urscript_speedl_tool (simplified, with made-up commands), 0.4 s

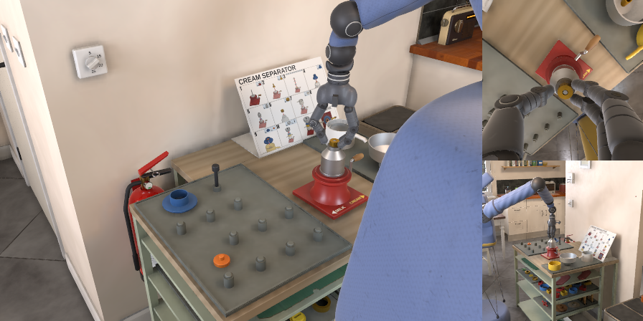R 254 634 1192, 0 100 0, 96 0 -29, 29, tips 0 -27 177, 15 25 178, -15 25 178. Base. Camera 849, -1 51 86, 100 3 0

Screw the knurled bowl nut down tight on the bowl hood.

speedl(in_tool([-0.007, 0.003, -0.001, 0.00, 0.00, -1.87]), a=5)
rq_move(207)
set_thumb([0.000, 0.000, 0.000])
set_index([0.000, 0.000, 0.000])
set_middle([0.000, 0.000, 0.000])
set_base([0.000, 0.000, 0.000])
